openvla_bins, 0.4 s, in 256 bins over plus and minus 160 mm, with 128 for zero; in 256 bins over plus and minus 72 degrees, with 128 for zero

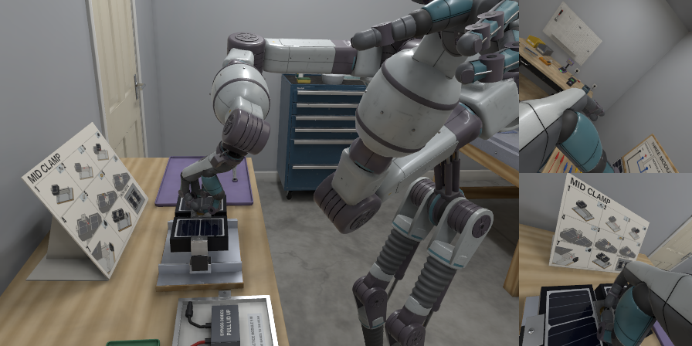R -144 95 986, -3 92 38, -83 -23 50, 0, tips 24 44 133, 27 72 136, 9 55 79. L 156 -130 404, -88 36 -31, -44 -35 83, 119, tips 21 14 152, 30 -130 154, 6 -130 154. Base. Camera 612, 3 -92 -39

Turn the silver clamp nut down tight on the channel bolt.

126 128 128 129 74 105 7 128 125 128 128 131 128 128 128 129 128 128 128 128 128 128 255 128 128 128 128 128 128 128 128 128 128 128 128
